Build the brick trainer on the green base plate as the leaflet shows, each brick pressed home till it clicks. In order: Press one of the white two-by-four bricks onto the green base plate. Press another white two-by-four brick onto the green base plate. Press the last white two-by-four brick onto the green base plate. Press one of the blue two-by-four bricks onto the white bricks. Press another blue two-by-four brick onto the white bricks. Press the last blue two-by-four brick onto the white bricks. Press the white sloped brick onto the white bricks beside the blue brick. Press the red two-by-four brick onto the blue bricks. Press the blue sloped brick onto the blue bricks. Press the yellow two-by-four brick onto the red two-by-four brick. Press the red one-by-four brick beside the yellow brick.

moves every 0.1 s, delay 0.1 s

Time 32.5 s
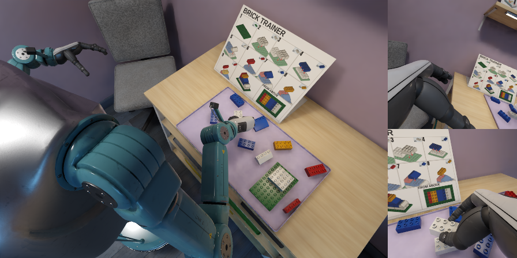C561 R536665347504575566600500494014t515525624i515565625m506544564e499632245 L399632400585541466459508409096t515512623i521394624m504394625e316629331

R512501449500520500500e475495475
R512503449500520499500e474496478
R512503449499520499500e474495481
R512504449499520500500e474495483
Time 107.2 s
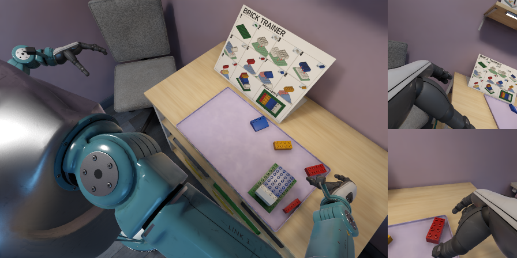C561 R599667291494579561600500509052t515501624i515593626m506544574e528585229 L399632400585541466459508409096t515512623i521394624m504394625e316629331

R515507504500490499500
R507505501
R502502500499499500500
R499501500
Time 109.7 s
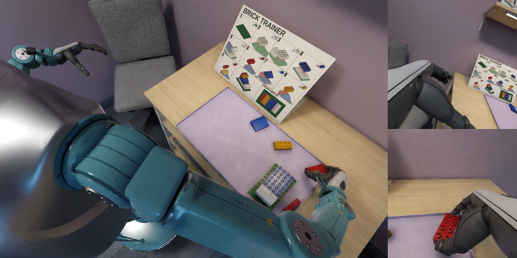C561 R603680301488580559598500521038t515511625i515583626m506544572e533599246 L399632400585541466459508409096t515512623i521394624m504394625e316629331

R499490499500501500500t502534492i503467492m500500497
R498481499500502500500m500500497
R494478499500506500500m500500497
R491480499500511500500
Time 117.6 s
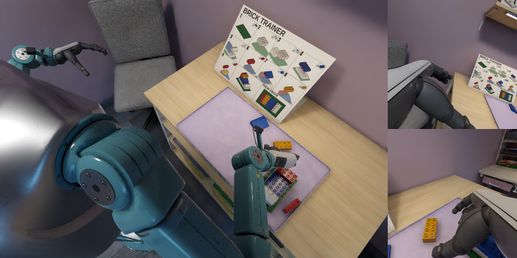C561 R567665318522578559594499467053t515500624i515593625m506543574e517608230 L399632400585541466459508409096t515512623i521394624m504394625e316629331

R499501524501482500500
R499502524501482500500
R499502524501482500500
R499503524502482500500e516489512
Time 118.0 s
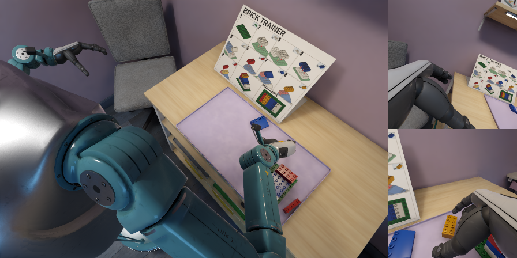C561 R566666328505577563600499493053t515500624i515593625m506543574e523604234 L399632400585541466459508409096t515512623i521394624m504394625e316629331

R500503524502482500500
R500504523501482501500
R499506522501482501500
R499506521501483500500
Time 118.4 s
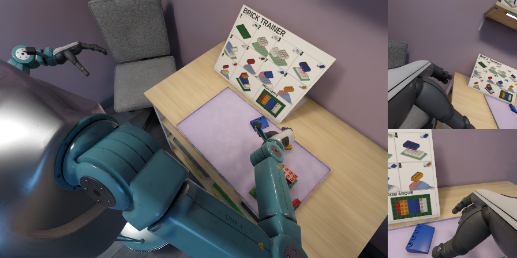C561 R565668337490576564599500516053t515500624i515593625m506543574e528601239 L399632400585541466459508409096t515512623i521394624m504394625e316629331

R499507516501487500500
R500507511500490500500
hold
hold
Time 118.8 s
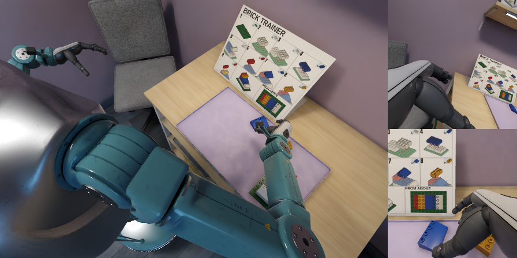C561 R564671344477575561593500536053t515500624i515593625m506543574e533600246 L399632400585541466459508409096t515512623i521394624m504394625e316629331

R499500500
hold
R499502503
R495509514
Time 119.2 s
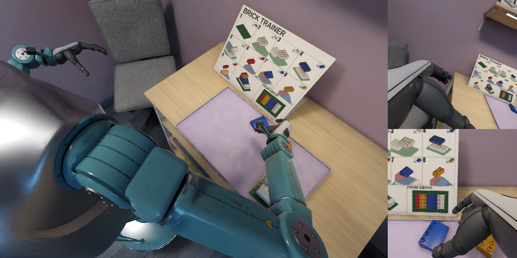C561 R564671344476576561593500537053t515500624i515593625m506543574e533599246 L399632400585541466459508409096t515512623i521394624m504394625e316629331

R491517524500499500500
R491521522
R495520512
R498515504
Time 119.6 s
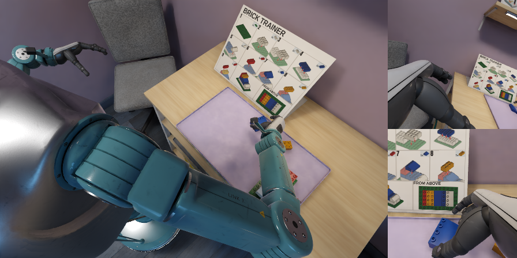C561 R561677352475575561592500538053t515500624i515593625m506543574e531607252 L399632400585541466459507409096t515512623i521394624m504394625e316629331

R500509501
R500504501
hold
hold
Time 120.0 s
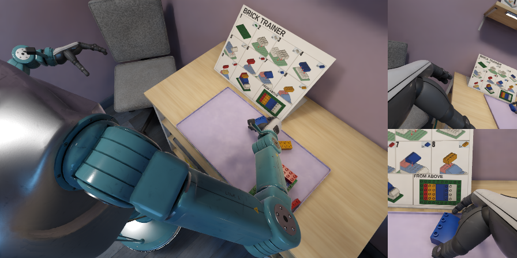C561 R560681353475575561592500538053t515500624i515593625m506543574e529611255 L399632400585541466459508409096t515512623i521394624m504394625e316629331

Rt500503500i500498500
Rt500509500i500492500
Rt500512500i500488500
Rt500512500i500501500
Rt500501500i500496500
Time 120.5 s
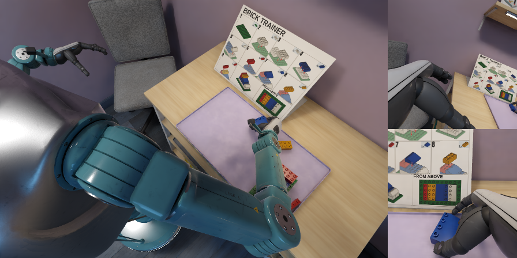C561 R561681353476575561593499538044t515508624i515590625m506543574e529611255 L399632400585541466459507409096t515512623i521394624m504394625e316629331

Rt501508500i501486501m500500498
Rt501519497i501473498m500500497
Rt502528495i502464496m500500497
R498499499i502466495m500500497
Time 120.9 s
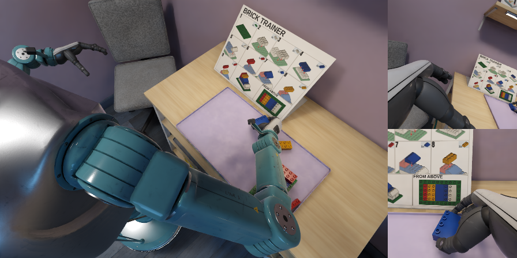C561 R561681353476575561593499538036t515515624i516589626m506543572e529611255 L399632400585541466459507409096t515512623i521394624m504394625e316629331

R498491497500501501500t504528493i503462493m500500497
R498480495500502501500m500500497
R500472488500508500500t504529493i502465494m500500497
R499473481500514500500t503531493i502467494m500500497e496490475
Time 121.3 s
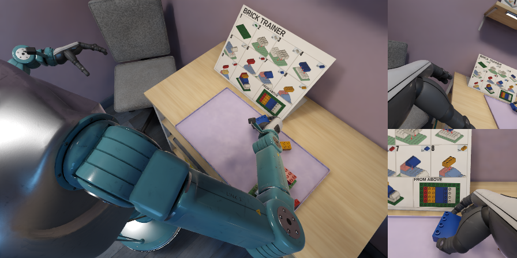C561 R560677352476575561593500537036t515514624i516586626m506543569e531608252 L399632400585541466459507409096t515512623i521394624m504394625e316629331

R499476474500517500500
R500478470500519500500m500500497
R499482466500520500500
R499485464501520500500
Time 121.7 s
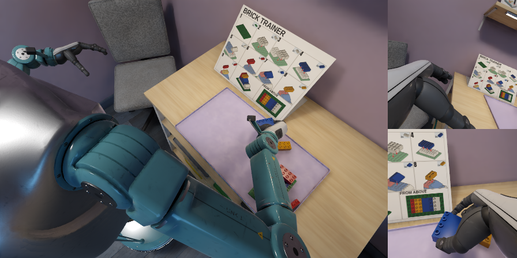C561 R561666342490575565599500514036t515514624i515586625m506544565e528604241 L399632400585541466459508409096t515512623i521394624m504394625e316629331

R499488462500520500500m500501499e484498476
R500491462500520500500e483500478
R500493462500520500500e480503480
R499495461500520500500e477506481
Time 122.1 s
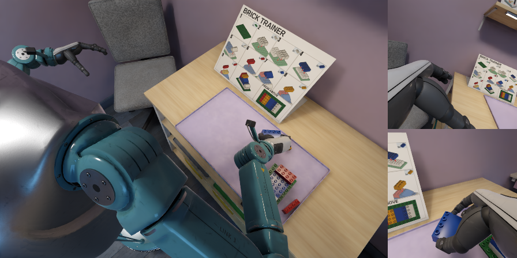C561 R561660324512575565598500481036t515514624i515586625m506544563e519603228 L399632400585541466459508409096t515512623i521394624m504394625e316629331

R499497461500520499500e476507483
R499500461500520500500
R500501462500520500500
R500502462499520500500e478509490
